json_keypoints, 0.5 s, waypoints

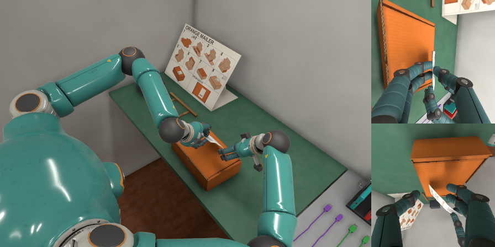R 571 -78 142, 3 64 -77, -100 4 0, 52, tips 0 -35 145, 12 34 147, -12 34 147. L 513 3 175, 70 17 -69, 71 -4 71, 0, tips 0 7 145, 12 -7 145, -12 -6 146. Base. Camera 84 -443 840, 43 57 -70, 81 -59 2
{"right": {"points": [568.1, -154.9, 233.9, 607.1, -79.6, 141.7, 535.3, -76.5, 141.9], "thumb": [0.0, -34.9, 145.4], "index": [11.5, 34.0, 147.0], "middle": [-11.5, 34.0, 146.8]}, "left": {"points": [428.4, -17.5, 258.0, 519.8, 2.3, 182.1, 505.7, 3.1, 168.0], "thumb": [0.0, 6.9, 144.7], "index": [11.5, -7.0, 145.5], "middle": [-11.5, -5.6, 146.3]}, "base": [0.0, 0.0, 0.000]}

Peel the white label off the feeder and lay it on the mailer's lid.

{"right": {"points": [569.2, -155.4, 234.2, 608.3, -80.2, 141.9, 536.1, -77.0, 142.2], "thumb": [0.0, -35.5, 146.0], "index": [11.5, 34.4, 147.0], "middle": [-11.5, 34.1, 147.0]}, "left": {"points": [431.3, -10.2, 242.0, 523.8, 3.9, 166.1, 509.7, 5.5, 152.0], "thumb": [0.0, 0.1, 141.8], "index": [11.5, -2.0, 143.1], "middle": [-11.5, 0.7, 143.9]}, "base": [-0.2, 0.0, 0.000]}
